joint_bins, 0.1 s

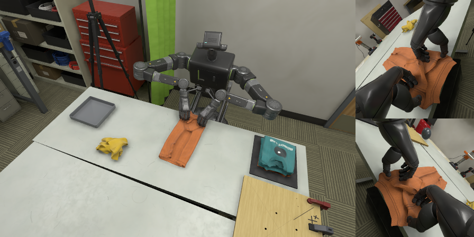R joints 113 37 -97 137 54 -74 78, 426 -42 17, 1 0 -100, 88 48 1, 36, tips 15 21 124, 21 72 125, 4 72 125, -13 73 122, -27 74 109. L joints 101 47 -85 139 54 -75 64, 428 78 17, 1 0 -100, -85 52 -1, 27, tips 15 -27 123, 21 -69 124, 4 -70 124, -13 -67 122, -28 -69 109. Torso joints 103. Base. Camera 1349 261 1026, -63 -25 -73, -39 92 2

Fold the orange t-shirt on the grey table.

128 128 128 127 128 128 127 50 129 136 126 128 124 128 128 126 128 128 128 128 128 128 128 128 128 128 127 128 128 128 48 128 122 126 128 132 127 128 130 127 128 128 128 128 129 128 128 128 128 128
